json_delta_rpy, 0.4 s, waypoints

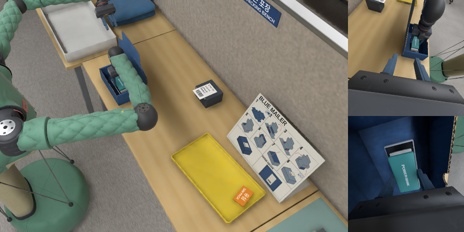R 661 83 41, -1 0 -100, -100 -3 1, 57. L 737 326 238, 0 -79 -62, -100 -1 2, 44. Base. Camera 285 -1200 1421, 30 53 -79, 87 -49 1

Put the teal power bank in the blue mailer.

{"right": {"position": {"x": 0.3, "y": -0.1, "z": -0.6}, "rotation": {"roll": -0.2, "pitch": 0.1, "yaw": 0.0}, "grip": 0.62}, "left": {"position": {"x": 1.0, "y": -0.1, "z": -1.1}, "rotation": {"roll": 0.1, "pitch": 0.1, "yaw": 0.0}}}
